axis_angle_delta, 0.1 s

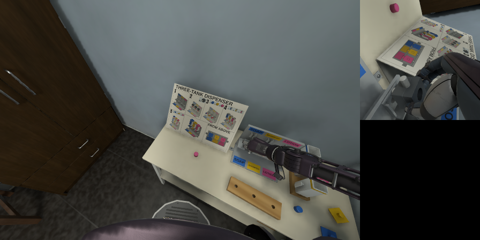R 447 -307 150, 55 -20 -81, 35 94 1, 30, tips 12 17 104, 20 60 105, 5 60 105, -8 36 47, -18 35 43. Base. Head 7 52. Camera 125 5 730, 61 7 -79, 12 -99 0

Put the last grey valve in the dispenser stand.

position: 2.3 -0.6 -0.6; rotation: 0.51 0.80 -0.30 2.9; gripper: 1.5; thumb: 0.3 2.7 -0.8; index: -0.2 -1.5 -0.4; middle: 0.0 -1.2 -0.4; ring: 0.0 0.0 0.0; little: 0.0 0.0 0.0
